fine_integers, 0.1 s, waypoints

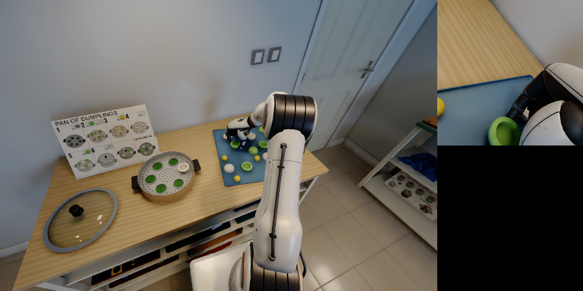R 703 -173 45, 0 0 -100, 85 52 0, 31, tips 21 29 176, 21 102 178, 9 62 99, -14 57 88, -30 57 80. Base. Camera 21 132 748, 69 -20 -70, -29 -96 0
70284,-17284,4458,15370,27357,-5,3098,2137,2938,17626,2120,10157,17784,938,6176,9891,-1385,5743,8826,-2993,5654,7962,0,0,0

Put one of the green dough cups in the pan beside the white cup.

69940,-13779,9591,15447,27336,37,1553,2130,3334,17558,2148,9735,17724,934,6172,9769,-1386,5810,8589,-3013,5685,7824,-50,22,-3
